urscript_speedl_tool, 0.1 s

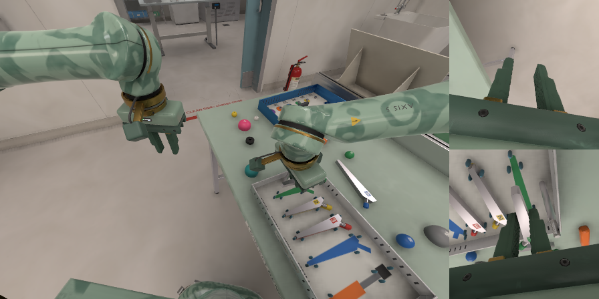R 188 370 212, 33 94 11, -31 0 95, 14. L -138 294 255, 1 100 0, -99 1 11, 28. Base. Camera 456, 0 76 65, 100 0 0

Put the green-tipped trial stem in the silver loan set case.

speedl(in_tool([0.057, -0.003, 0.157, 0.00, 0.00, 0.00]), a=5) # right
rq_move(254) # right
speedl(in_tool([0.000, 0.000, 0.000, 0.00, 0.00, 0.00]), a=5) # left
rq_move(190) # left
set_base([0.000, 0.000, 0.00])
